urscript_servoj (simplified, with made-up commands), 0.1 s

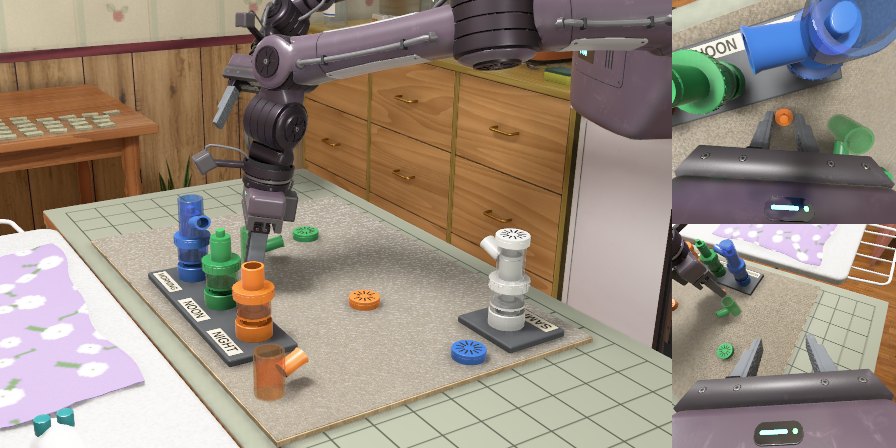R joints 96 59 -102 86 -40 19 -105, 649 -231 1024, 45 55 -71, 78 -63 0, 58. L joints 92 8 -111 54 -67 6 -40, 642 73 894, 17 0 -99, 1 -100 0, 26. Torso joints 746. Base. Camera 689 1191 1371, -14 -93 -35, -99 14 1
right: servoj([1.6725, 1.0328, -1.7718, 1.5035, -0.7025, 0.3364, -1.8377])
right: rq_move(121)
left: servoj([1.5977, 0.1309, -1.9370, 0.9361, -1.1724, 0.1005, -0.7040])
left: rq_move(194)
set_torso([0.746])
set_base([0.000, 0.000, 0.0000])

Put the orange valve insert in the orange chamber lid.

left: rq_move(241)
set_base([0.000, 0.000, -0.0002])
